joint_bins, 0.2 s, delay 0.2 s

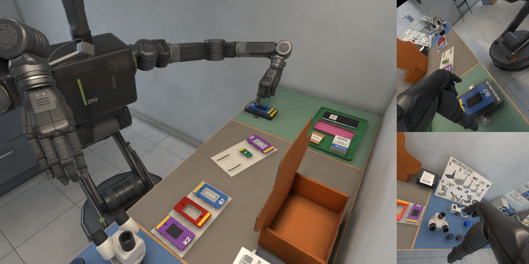R joints 123 46 -80 104 -100 99 -116, 508 -205 1104, 0 0 -100, 99 -17 0, 96, tips 15 -12 123, 21 106 124, 4 106 125, -13 107 122, -28 104 102. L joints 63 78 -44 49 114 -105 -104, 378 615 860, 1 0 -100, -21 98 -1, 69, tips 15 12 123, 15 -102 125, 6 -43 76, -10 -40 66, -21 -39 59. Torso joints 199. Base. Camera 948 -251 1438, -61 51 -61, 65 76 -2

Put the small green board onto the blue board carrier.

128 128 128 128 128 128 128 255 128 128 128 128 128 128 128 128 128 128 128 128 128 128 128 132 128 131 138 127 126 139 141 128 120 128 128 136 129 128 128 128 128 128 128 128 128 128 128 128 128 128
